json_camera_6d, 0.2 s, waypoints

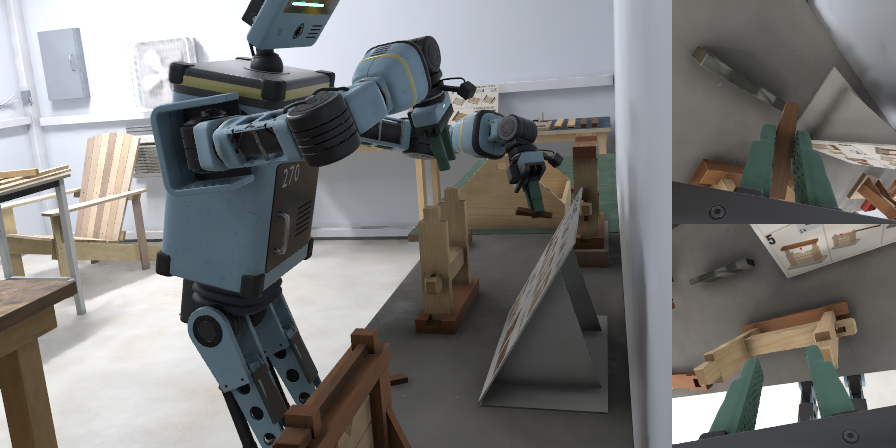R 215 -126 1501, 32 87 37, -34 47 -81, 38. L 454 -32 1742, 12 90 -41, 3 -42 -91, 16. Base. Camera 561, -9 -97 -22
{"right": {"position": [0.215, -0.126, 1.501], "rotation": [0.884, -0.132, -0.449, -0.342, 0.473, -0.812], "gripper": 0.038}, "left": {"position": [0.454, -0.032, 1.742], "rotation": [0.993, -0.093, 0.079, 0.034, -0.417, -0.908], "gripper": 0.016}, "base": [0.000, 0.000, 0.000]}

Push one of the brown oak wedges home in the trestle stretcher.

{"right": {"position": [0.253, -0.141, 1.550], "rotation": [0.866, -0.222, -0.447, -0.311, 0.460, -0.831], "gripper": 0.038}, "left": {"position": [0.421, -0.056, 1.709], "rotation": [0.965, 0.131, 0.225, 0.260, -0.559, -0.787], "gripper": 0.012}, "base": [0.000, 0.000, 0.000]}
